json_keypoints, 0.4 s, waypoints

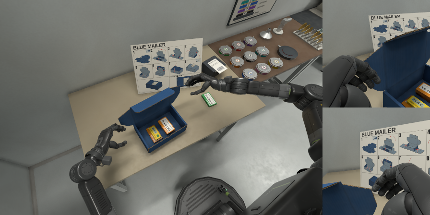R 609 -114 216, 24 80 -55, 97 -20 13, 42, tips 15 18 124, 21 75 125, 4 75 126, -13 76 122, -28 78 109. L 579 283 174, 0 -67 -74, -90 33 -30, 42, tips 15 -18 124, 21 -76 125, 4 -76 126, -12 -76 122, -27 -91 108. Base. Camera 265 290 885, 42 -28 -86, -54 -84 1
{"right": {"points": [579.7, -209.1, 282.9, 578.6, -107.2, 212.4, 638.8, -119.9, 220.5], "thumb": [14.9, 18.1, 123.9], "index": [20.6, 75.0, 125.1], "middle": [3.5, 75.3, 125.7], "ring": [-12.5, 76.3, 122.0], "little": [-27.8, 77.7, 109.3]}, "left": {"points": [578.5, 363.2, 262.9, 550.9, 292.8, 164.7, 606.7, 272.4, 183.4], "thumb": [14.9, -18.3, 124.3], "index": [20.7, -75.6, 125.3], "middle": [4.0, -75.6, 125.5], "ring": [-12.2, -75.7, 122.1], "little": [-27.2, -91.2, 108.5]}, "base": [0.0, 0.0, 0.000]}

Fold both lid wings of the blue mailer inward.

{"right": {"points": [625.1, -224.4, 258.9, 612.5, -115.0, 202.0, 673.5, -125.5, 202.0], "thumb": [14.9, 18.2, 123.9], "index": [20.6, 74.9, 125.1], "little": [-28.0, 77.3, 109.2]}, "left": {"points": [588.7, 380.3, 260.1, 565.6, 292.8, 175.4, 626.1, 285.4, 189.6], "thumb": [14.9, -18.4, 124.3], "index": [20.7, -76.0, 125.3], "middle": [4.1, -75.2, 125.8], "ring": [-12.2, -75.8, 122.1], "little": [-27.2, -88.3, 109.3]}, "base": [0.1, 0.0, 0.000]}
